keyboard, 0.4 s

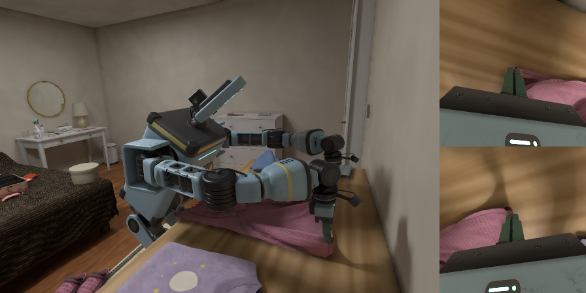R 313 462 665, 9 99 -5, -47 0 -88, 2. L 484 455 986, 10 99 -4, -37 0 -93, 2. Base. Camera 1333, -1 24 97, 100 4 0

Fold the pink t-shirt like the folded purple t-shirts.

R> d16 r9 w22 q1 l1 x2 L> a9 r9 s33 k1 e2 l1 z3
